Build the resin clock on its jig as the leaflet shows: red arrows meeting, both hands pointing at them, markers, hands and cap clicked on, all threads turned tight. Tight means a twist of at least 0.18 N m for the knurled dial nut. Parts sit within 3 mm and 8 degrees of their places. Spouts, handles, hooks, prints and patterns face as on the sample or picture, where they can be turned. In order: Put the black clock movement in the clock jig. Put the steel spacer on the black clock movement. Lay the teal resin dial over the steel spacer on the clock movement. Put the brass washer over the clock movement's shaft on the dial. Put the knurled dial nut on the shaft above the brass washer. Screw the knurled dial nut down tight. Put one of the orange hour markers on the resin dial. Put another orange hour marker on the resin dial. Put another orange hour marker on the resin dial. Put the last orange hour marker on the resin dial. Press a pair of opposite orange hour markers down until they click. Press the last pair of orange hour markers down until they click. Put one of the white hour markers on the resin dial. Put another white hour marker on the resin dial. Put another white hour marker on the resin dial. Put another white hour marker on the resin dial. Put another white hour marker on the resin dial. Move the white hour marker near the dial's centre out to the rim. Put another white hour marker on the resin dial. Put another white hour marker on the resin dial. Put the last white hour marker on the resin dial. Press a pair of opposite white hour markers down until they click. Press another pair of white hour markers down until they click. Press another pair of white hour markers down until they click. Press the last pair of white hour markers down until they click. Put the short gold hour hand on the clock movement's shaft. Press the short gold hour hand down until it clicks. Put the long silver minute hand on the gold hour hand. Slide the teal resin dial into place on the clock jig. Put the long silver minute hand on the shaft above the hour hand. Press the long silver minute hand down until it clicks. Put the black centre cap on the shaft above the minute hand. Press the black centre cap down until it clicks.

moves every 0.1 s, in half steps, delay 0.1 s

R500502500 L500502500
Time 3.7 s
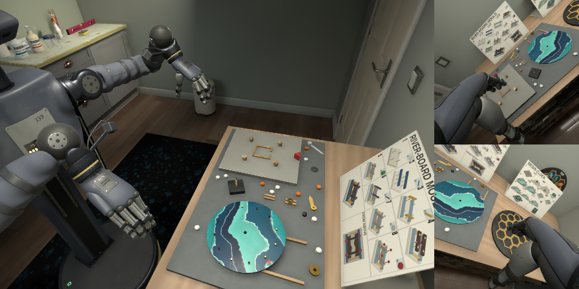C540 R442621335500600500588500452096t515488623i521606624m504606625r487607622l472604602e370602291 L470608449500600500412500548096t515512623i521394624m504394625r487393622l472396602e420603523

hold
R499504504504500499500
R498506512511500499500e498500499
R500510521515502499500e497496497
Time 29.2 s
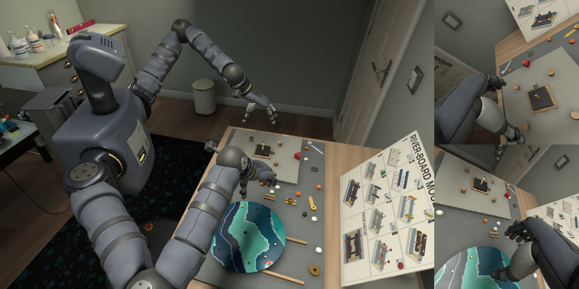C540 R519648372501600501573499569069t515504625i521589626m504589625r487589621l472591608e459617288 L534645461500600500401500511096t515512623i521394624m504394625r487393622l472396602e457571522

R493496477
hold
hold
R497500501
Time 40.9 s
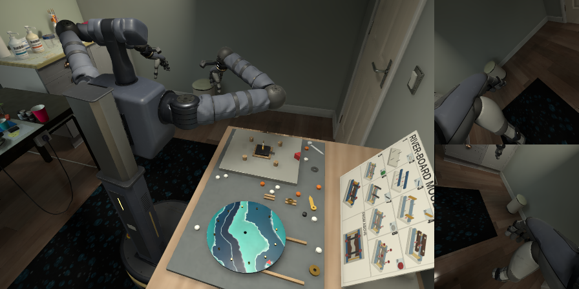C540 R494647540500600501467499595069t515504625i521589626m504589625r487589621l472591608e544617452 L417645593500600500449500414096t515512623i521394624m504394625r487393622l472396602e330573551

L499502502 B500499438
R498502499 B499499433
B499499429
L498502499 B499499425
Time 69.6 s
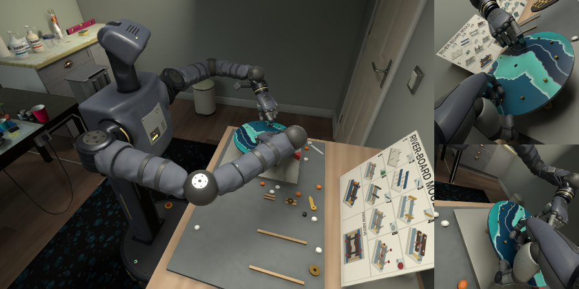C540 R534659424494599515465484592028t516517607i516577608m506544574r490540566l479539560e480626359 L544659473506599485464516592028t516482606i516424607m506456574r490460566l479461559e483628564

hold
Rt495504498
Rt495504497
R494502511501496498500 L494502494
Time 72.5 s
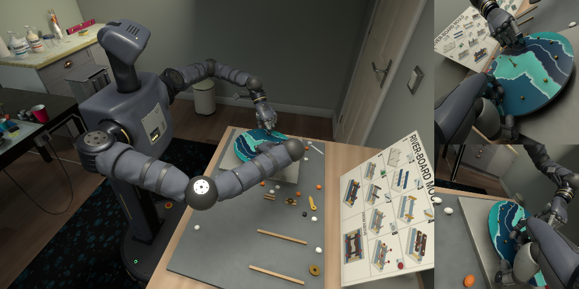C540 R535671424494599516463483591028t516517606i516577608m506544574r490540566l479539560e479632360 L544671473506599486463515592028t516483606i516424607m506456574r490460566l479461559e482630565

R494510511
hold
hold
R493500508503498499500 L496498494
R492500504504498499500 L496498499496500499500
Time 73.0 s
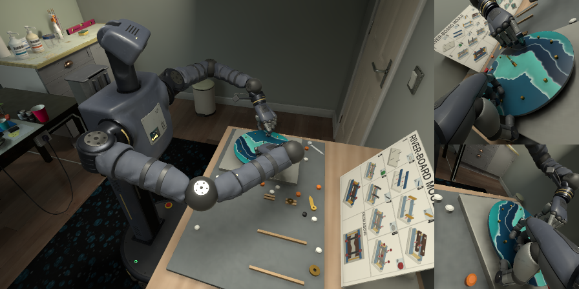C540 R535673424494599516463483591028t516517606i516577608m506544574r490540566l479539560e479634360 L544673473507599486463516591028t516483606i516424607m506456574r490460566l479461559e481630565

R494498500506498502500 L497496501494500498500t502499498
R492496498 L498494506494500498500
R493492496504498501500t498501499 L498492508494498498500
R494490494 L497490510
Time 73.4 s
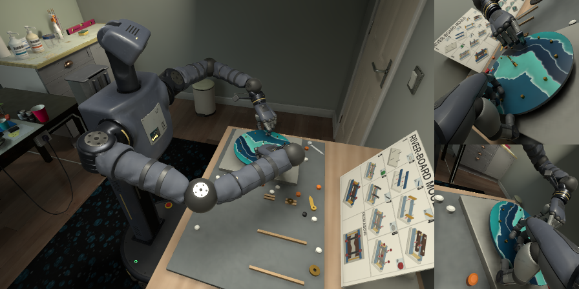C540 R534673423493598519463479590025t514520605i516577608m506544574r490540566l479539560e478634359 L544672474508598482463519591026t518481606i516424607m506456574r490460566l479461559e479628566

R494488492t500499500 L497488510t500501499
R494486492t501498500 L499486508t499498500i501504500
R494482492500504500500t502498501e503484497 L501486490500502500500t498500501i500502500
R493478496497510501500t502498501 L502486467502504501500t498497500i500504499m500500498r500500498l500499498
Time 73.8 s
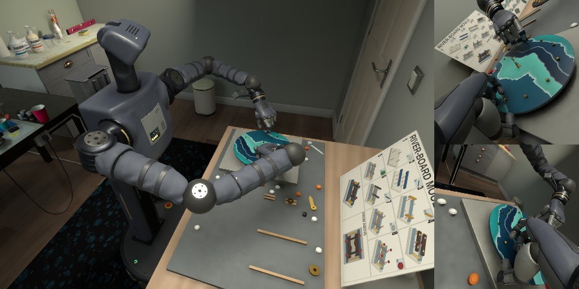C540 R534670422493598520462478590026t514519606i516577608m506544574r490540566l479539560e478633357 L544669475509598482463520591024t518480605i517426607m506456574r490460566l479461559e479627567

R489476494497518503500t502498501 L507490433504510501500t499500501i499500500m500500501r499500500l501500500
R482478490497526503500 L510496404506516502500t500499500i500502500m500501500r500500499
R476482484495530503500 L513500389508520502500m500500501r500500501l500500501
R472486483495530503500 L512500384510522503500t500499500
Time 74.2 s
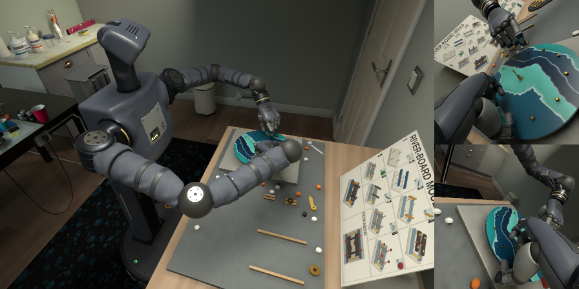C540 R532665421494598519474480594028t516517607i516577608m506544574r490540566l479539560e475631351 L546668462506598483469518593022t516479606i517427607m506456574r490460565l479461559e489637558

R469486484495530503500 L510500385509522505500t500496499i500504499m500500498r500500499l500499499
R469486486495530503500 L509502387507522504500t500499500i500501500m500500501r500500501l501500500e577516378
R467488485495530503500 L511502388507522504500i500500501m500500501l500500501
R467488485495530503500 L511502386507522504500r500500501
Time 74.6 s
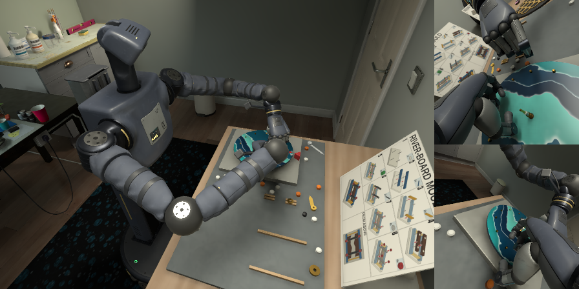C540 R526662417496599516499484599028t516517607i516577608m506544574r490540566l479539560e467630337 L549668435499599490486510599018t516476606i517430607m506457574r490460566l479461559e510644528

R469488484493530502500e474480464 L511502386507520504500
R469488484493530502500e473478466 L511504386507520504500
R469488486493530502500e472478468 L511504388506522506500
R469488486493530502500 L511504388506522506500
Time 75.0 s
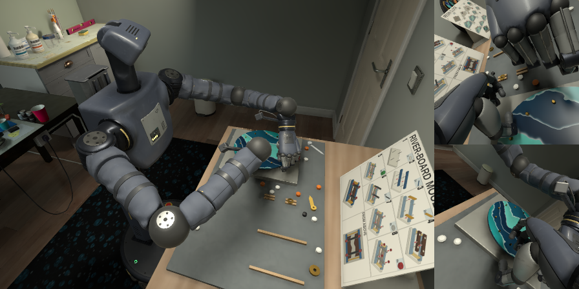C540 R520659413498599512521489597028t516517607i516577608m506544574r490540566l479539560e460625329 L552669411494600496502504600020t516477606i517429608m506456575r490460566l478461560e518641500

R471488484494530500500 L510512390504518506500
R469490484494530500500 L510522398503514503500
R469488486491530501500 L504532428502508501500
R471488486491530501500 L500532460
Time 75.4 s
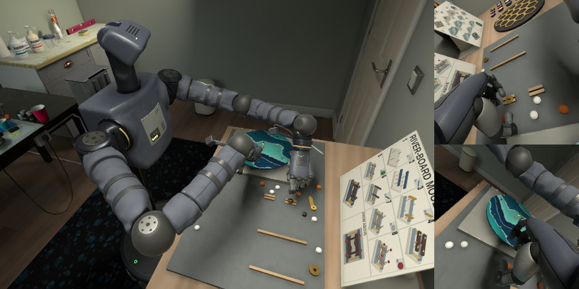C540 R514657409499600507542494590028t516517607i516577608m506544574r490540566l479539560e453620323 L554672388489599502515500599020t516477606i517429608m506456575r490460566l478461560e517636473

R470488488492530499500 L500522487
R470490488492528499500
R469490486494520500500 L497502503500500500500
R471490484497510501500 L495500503
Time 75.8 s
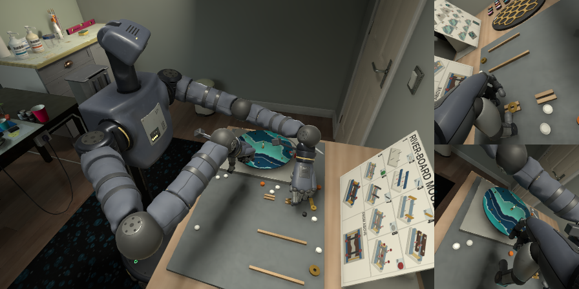C540 R508654406500600501560499580028t516517607i516577608m506544574r490540566l479539560e448615319 L554675385489599502515500599020t516477606i517429608m506456575r490460566l478461560e516636470

R482494490
R492498498
hold
hold
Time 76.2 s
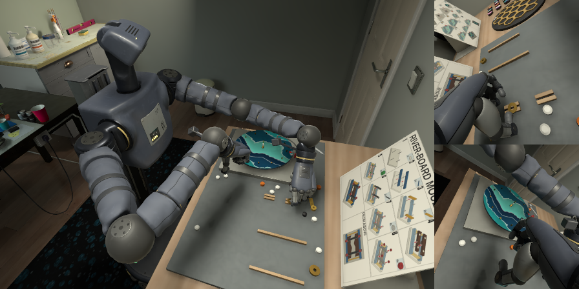C540 R505653404500600501562499578028t516517607i516577608m506544574r490540566l479539560e446615318 L554675385489599502515500599020t516477606i517429608m506456575r490460566l478461560e516636470

hold
hold
L495510503
L497520503
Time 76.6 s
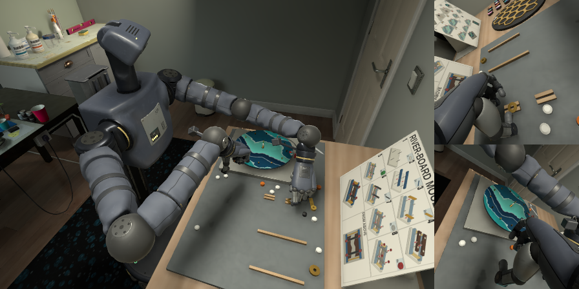C540 R505653404500600501562500578028t516517607i516577608m506544574r490540566l479539560e446615318 L554675385489599502515500599020t516477606i517429608m506456575r490460566l478461560e516636470

L497526503499500497500
L496522501
L495518503
L495512503
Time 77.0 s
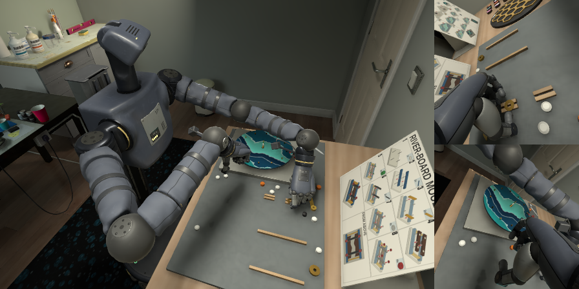C540 R505653404500600501562500578028t516517607i516577608m506544574r490540566l479539560e447615318 L555680385490600501515500599020t516477606i517429608m506456575r490460566l478461560e516639470

hold
hold
hold
Lt501492501i501505500
Lt501490501
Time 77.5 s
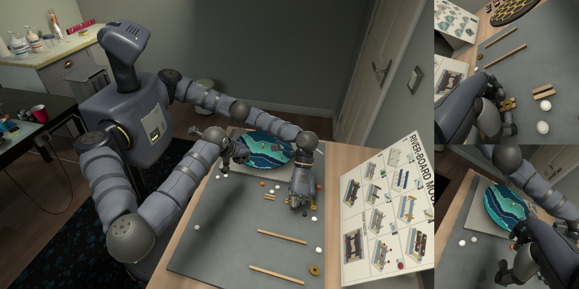C540 R505653404500600501562500578028t516517607i516577608m506544574r490540566l479539560e447615318 L555681385490600501515500599018t517476606i517430608m506456575r490460566l478461560e515639470

Lt501491500i501505500
Lt500500499i500505500
Li500505500
Lt500502500
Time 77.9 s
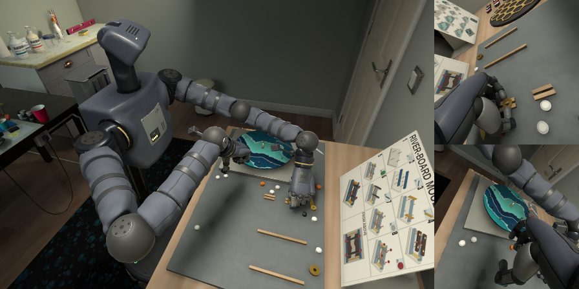C540 R505653404500600501562500578028t516517607i516577608m506544574r490540566l479539560e447615318 L555681385490600501515500599008t517469606i518436608m506456575r490460566l478461560e515639470

Lt500498500
Lt500501500
Lt501498499i501504498m500500498r500500498l501500499
Lt500496498i501506497m500500497r500500497l501500497
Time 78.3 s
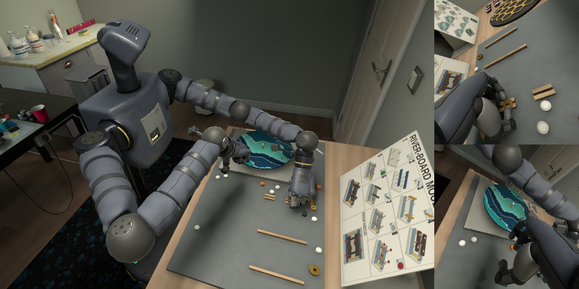C540 R505653404500600501562500578028t516517607i516577608m506544574r490540566l479539560e447615318 L555681385490600501515500599008t517471606i518439608m506456574r490460566l478461560e515639470

Lt500493498i501507497m500500497r500500497
Lt500494497m500500497r500500497l501500497
L495502503m500500497r500500497l501500497
Lm500500497r500500497
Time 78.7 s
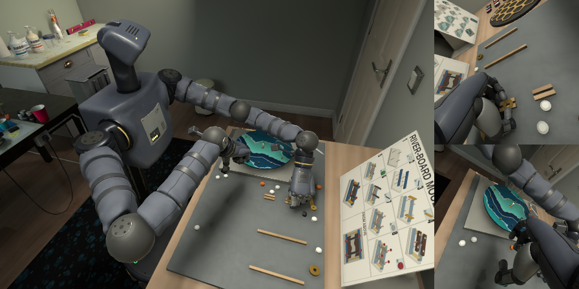C540 R505653404500600501562500578028t516517607i516577608m506544574r490540566l479539560e447615318 L554681385490600501515500599008t518470607i518438608m506456570r490460562l479461556e515639470

Lm500500497r500500497l500500498
Lm500500497r500500497l500500498
hold
Lm500500497r500499498l500499498
L495500503
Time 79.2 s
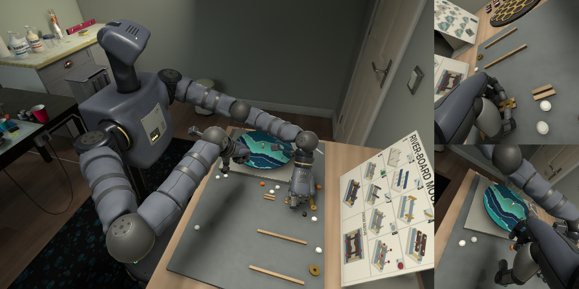C540 R505653404500600501562500578028t516517607i516577608m506544574r490540566l479539560e447615318 L554681385490600501515500599008t518470607i518438608m506456566r490460559l479460553e515639470

L495496503
L497490501m500499498r499499499l500499499
L497488501
L494482504t500495497l500499499
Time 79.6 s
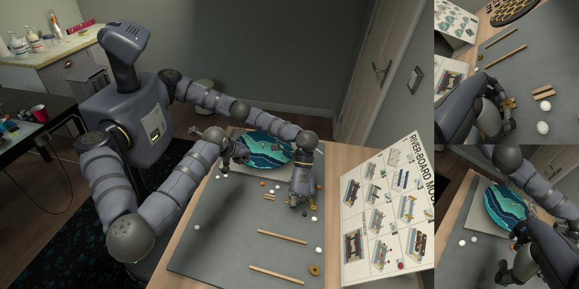C540 R505653404500600501562500578028t516517607i516577608m506544574r490540566l479539560e447615318 L555680385490600501515500599008t518469607i518438609m506456563r490459557l478459552e516638470

L493470510i501507497r500499499
L491450520500498500500t500496498e510478516
L489430534500494500500r500498499e516474535
L484428556500492500500i501506497
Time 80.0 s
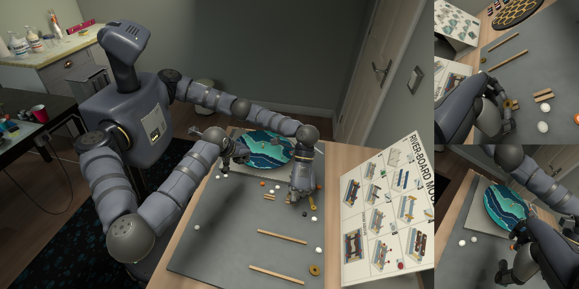C540 R505653404500600501562500578028t516517607i516577608m506544574r490540566l479539560e446615318 L554674387490600501515500599008t518469607i518438609m506455563r490458556l478458551e517637473

L477444577500492500500t500497498
L474464593500492500500
L474482601499492502500i501505497m500500501r500500501l500500501
L473496605499492502500r500501501
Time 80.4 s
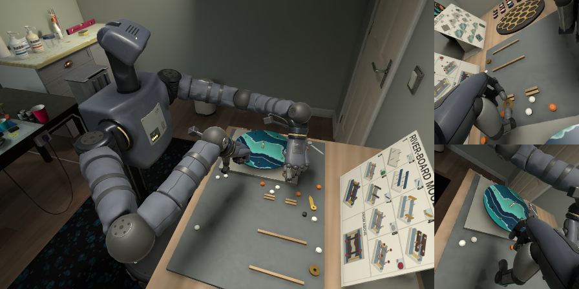C540 R505653404500600501562500578028t516517607i516577608m506544574r490540566l479539560e446615318 L550661401491600501509500600008t518469607i518438609m506455563r490457556l478458551e520636491

L473500605501492503500m500500502r500501501
L471502604501492503500e480508594
L471502602500492500500t500496497i501506497m501500500
L473504603500494500500i501507497m500500499r500499499
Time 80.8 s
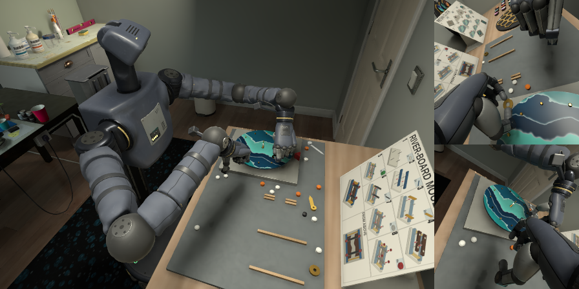C540 R505653404500600501562500578028t516517607i516577608m506544574r490540566l479539560e446615318 L545661423490600500503500600008t518469607i518438608m506455564r490458557l478458552e517640514

L474504601501494503500l501500499
L477504585501496503500
L483506560m500500499
L489504534
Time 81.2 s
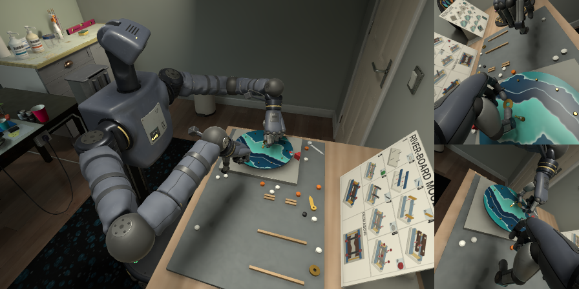C540 R505653404500600501562500578028t516517607i516577608m506544574r490540566l479539560e446614318 L539661445490600499498500600008t518469607i518438609m506455564r490457556l478458551e507640536

L495504515
hold
hold
hold
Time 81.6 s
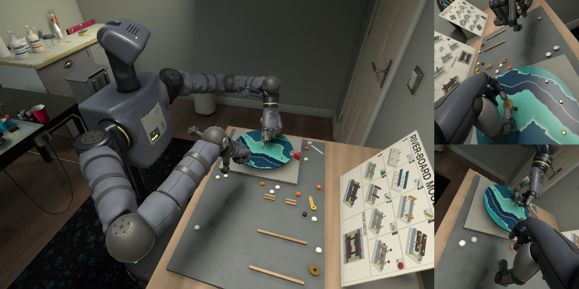C540 R505653404500600501562500578028t516517607i516577608m506544574r490540566l479539560e446614318 L539662448490599500498500600008t518469607i518438609m507455563r490457556l479458551e507640538

hold
L498506499i501506497
L501514498
L501524498
L498532499
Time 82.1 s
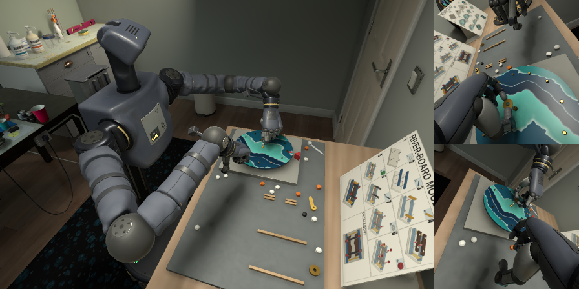C540 R505653404500600501562500578028t516517607i516577608m506544574r490540566l479539560e446614318 L539663448490599500498500600008t518469607i518438609m507455563r490457556l479458551e506641537

L497534501
L497532501
L497528501
L497524501
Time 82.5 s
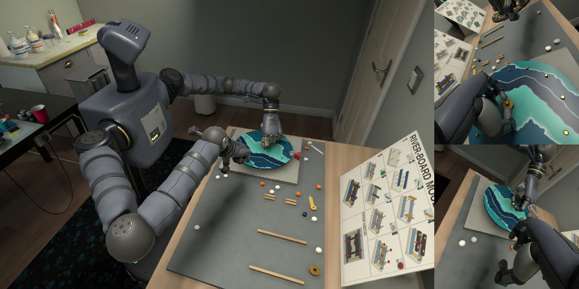C540 R505653404500600501562500578028t516517607i516577608m506544574r490540566l479539560e446614318 L539670448490599500498500600008t518469607i518438609m507455563r490457556l479458551e505643538

L497514501
hold
Li502507497
Lt500495497i502508496
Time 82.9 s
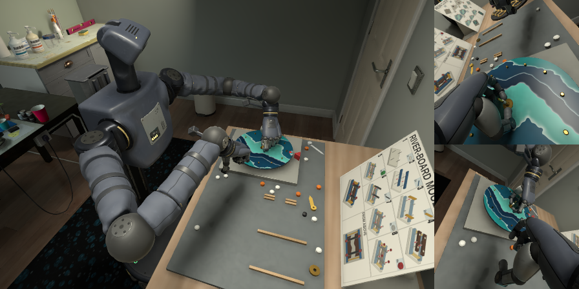C540 R505653404500600501562500578028t516517607i516577608m506544574r490540566l479539560e446614318 L539672448490599500498500600008t518469607i518438608m507455563r490457556l479458551e505644538

Lt500496498i501506497
Lt500499499i500502499
Lt500501500i499499500
Lt500503500i499498500
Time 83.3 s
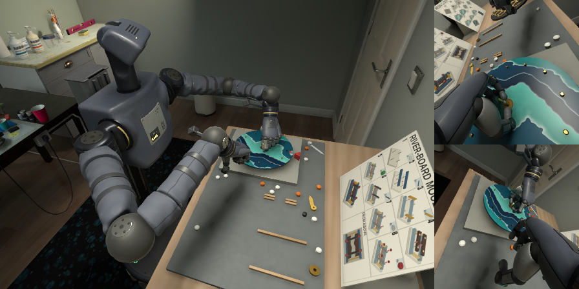C540 R505653404500600501562500578028t516517607i516577608m506544574r490540566l479539560e446614318 L539672448490599500498500600008t517469607i518438608m507455563r490457556l479458551e505644538

Lt500504501i499496500
Lt499505500i499495500
Lt499508500i499490500m500501505r500502503l500500503
Lt499508500i499491500m500502507r500501503l500501503
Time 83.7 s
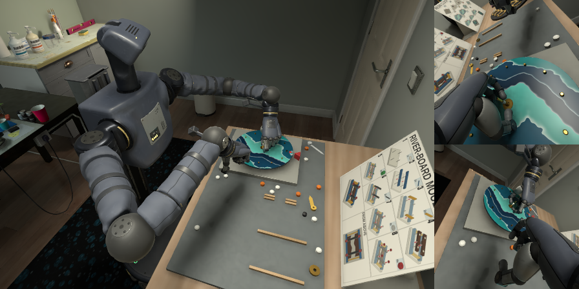C540 R505653404500600501562500578028t516517607i516577608m506544574r490540566l479539560e446614318 L539672448490599500498500600014t517474606i517434608m507455563r490457556l478458551e505644538

Li499493500m500501509r500502507l501502506
Lt500503500r500500504l500501504
Lt500499500i500501500m500499504r500501506l500501505
Lt500496499i500504499m500500501r500501502l500501502
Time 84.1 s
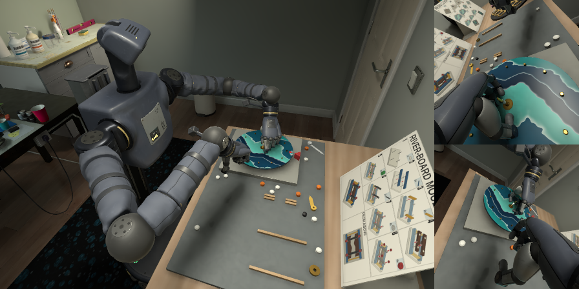C540 R505653404500600501562500578028t516517607i516577608m506544574r490540566l479539560e446614318 L539672448490599500498500600024t516480606i516426607m507457572r490459562l479460556e505644538

Lt500493499i501507499m500500497r500500499l501500499
Lt501494499
Lt501495499i501505499m500500497r500500497l501499497
Lt500502501i499497501m500500504r500501503l500500502
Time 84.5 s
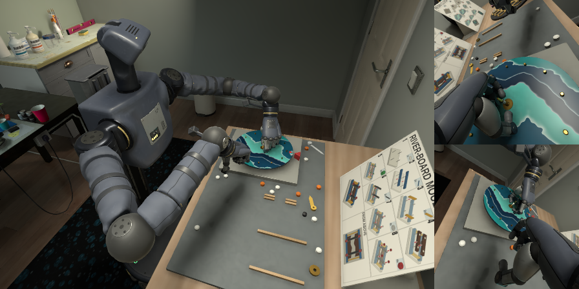C540 R505653404500600501562500578028t516517607i516577608m506544574r490540566l479539560e446614318 L539672448490599500498500600015t517475605i517432607m507457570r490459563l479460557e505644538

Lr500501503l500500502
Lr500500502
Lr500500501l500500501
Lt500502500i500499500
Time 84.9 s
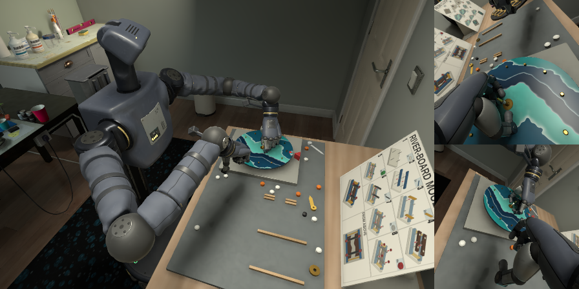C540 R505653404500600501562500578028t516517607i516577608m506544574r490540566l479539560e446614318 L539672448490599500498500600019t517476606i517430607m507457574r490460565l479460559e505644538

L497500501
L497486501l500501501
L498472499
L498466499
L496468501
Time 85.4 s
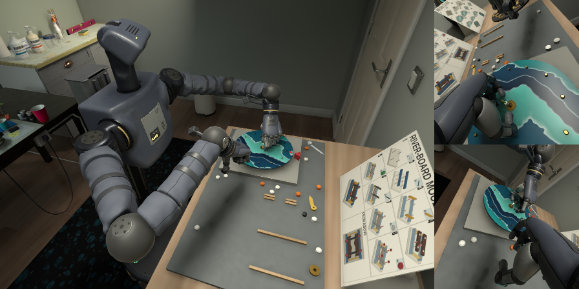C540 R505653404500600501562500578028t516517607i516577608m506544574r490540566l479539560e446614318 L539668448490599500498500600020t517478606i517429607m507457574r490460566l479461560e506642537

L497480501t500499500
hold
hold
hold
Lt500501501i500499502
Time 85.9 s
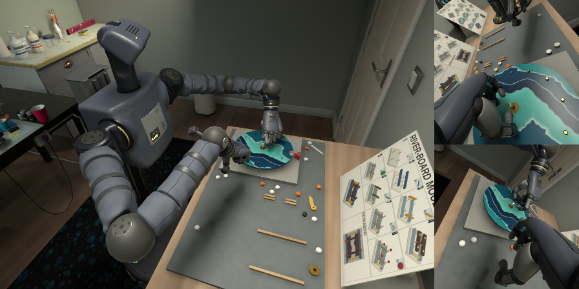C540 R505653404500600501562500578028t516517607i516577608m506544574r490540566l479539560e446614318 L539665448490599500498500600019t517477606i517429607m507457574r490460566l478461560e506641537

Lt501506509i500492511m499499512
Lt501517516i502479517m498487533
Lt498528516i502469513m499456547
Lt499527508i505476505m501443537
Li506488500m502451517
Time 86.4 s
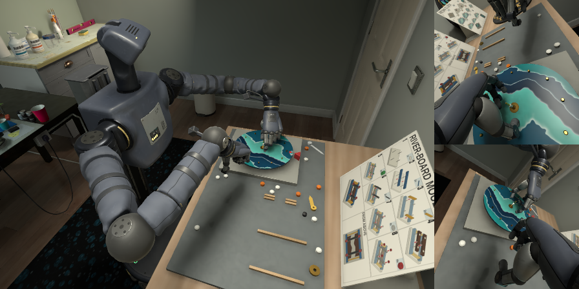C540 R505653404500600501562500578028t516517607i516577608m506544574r490540566l479539560e446614318 L539665448490599500498500600069t516499625i518400625m505432618r490460566l478461560e506641537

Lt499507499m501479502
Lt499504499m500491499
hold
Li500499500
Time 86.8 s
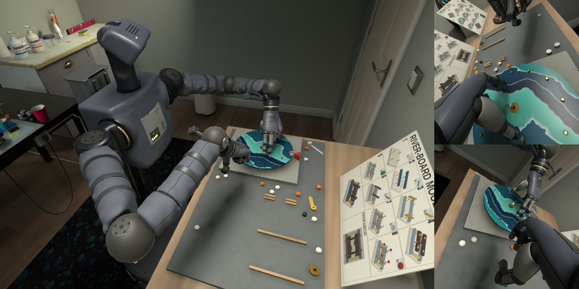C540 R505653404500600501562500578028t516517607i516577608m506544574r490540566l479539560e446614318 L539665448490599500498500600096t515512623i524395624m506396625r490460566l478461560e506641537

Rt500500501i500501502m500500501
Rt501496508i500507510m499501512
Rt504486515i503518516m499509532
Rt500477515i503526512m499538546
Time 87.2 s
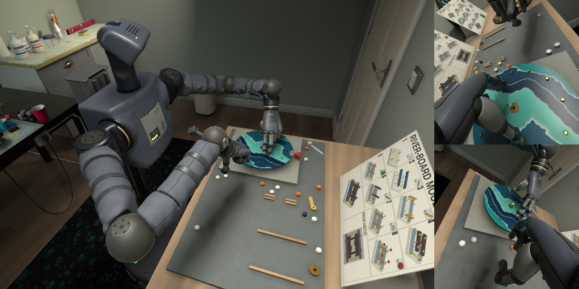C540 R505653404500600501562500578033t517515612i516582615m506543582r490540566l479539560e446614318 L539665448490599500498500600096t515512623i524395624m506394625r490460566l478461560e506641537

Rt497476508i505517506m501559537
Rt499484502i505506502m501552518
Rt498494499i505502500
Rt499498499m501510499
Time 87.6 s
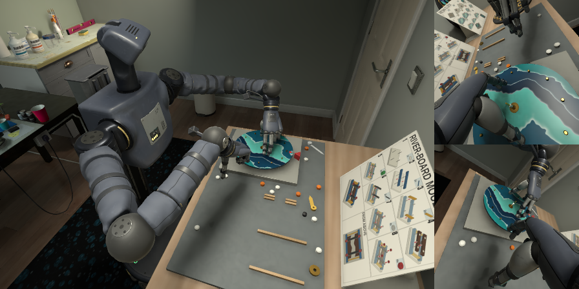C540 R505653404500600501562500578096t516489623i522604625m506601626r490540566l479539560e446614318 L539665448490599500498500600096t515512623i524395624m506394625r490460566l478461560e506641537

hold
Ri500504499m500501500
hold
hold
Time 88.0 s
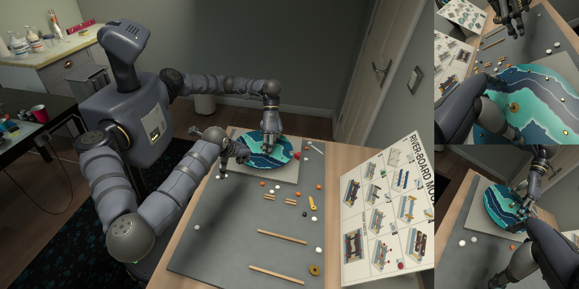C540 R505653404500600501562500578096t515488623i524603625m506607625r490540566l479539560e446614318 L539665448490599500498500600096t515512623i524395624m506394625r490460566l478461560e506641537

hold
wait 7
R499502497t500502501i500499501m500499500 L497498501
R506504487t500515502i500490501m500491500 L494486506498498499500
R517508472498502499500t500517502i500489501m500488500 L490470518499496497500
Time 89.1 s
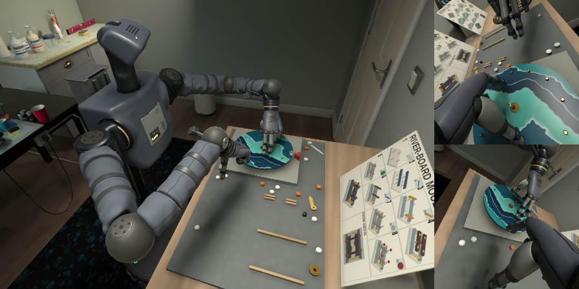C540 R506653403500600501562500578096t515492624i523601625m506604626r490540566l479539560e446615318 L539664448490599499498500600096t515512623i524395624m506394625r490460566l478461560e506641538

R531512449500508500500i500488500m500489500 L481454540497492495500e487472534
R544516428500514500500t500510500i500490500m500488500e483508488 L472448560496490494500
R552516418501518498500t500510500i500490500m500488500e483504488 L464460579496488492500
R554516417499520497500t500511500i500489500m500488500 L459478590496486492500
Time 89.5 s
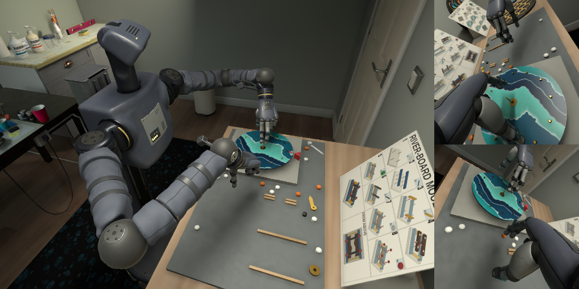C540 R515656389500600501569500573063t515509625i523586626m506588626r490540566l479539560e441616315 L535654460495600496491503600096t515512623i524395624m506394625r490460566l479461560e498634551

R554518417498520499500t500510500i500489500m500488500 L457500595496486494500
R554518417500518500500t500504500i500493500m500492500 L457518593494488494500
R555518415500518500500t500505499i500497499m500496499r500500499l500500499 L462540585496488494500
R555520415498520499500t500501500i500496500m500497500r500499500l500499500 L468554572496488494500
